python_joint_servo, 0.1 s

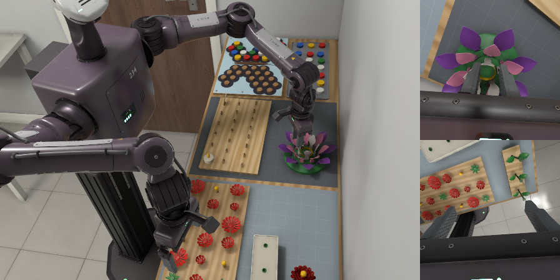R joints -22 135 28 112 -71 36 138, 442 -308 377, 0 0 -100, 0 -100 0, 110. L joints 83 46 -104 73 -71 3 -25, 537 315 109, -3 -3 -100, -61 79 -1, 29. Torso joints 797. Base. Camera 756 -654 1191, -35 59 -73, 91 40 -11
right.servo_j([-0.392, 2.351, 0.494, 1.950, -1.234, 0.636, 2.412])
right.gripper.move(0.110)
left.servo_j([1.456, 0.805, -1.811, 1.279, -1.245, 0.056, -0.429])
left.gripper.move(0.029)
torso.move(0.797)
base.move(0.000, 0.000, 0.000)

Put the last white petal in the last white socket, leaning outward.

right.servo_j([-0.391, 2.351, 0.495, 1.952, -1.234, 0.636, 2.414])
left.servo_j([1.474, 0.924, -1.760, 1.420, -1.297, 0.024, -0.240])
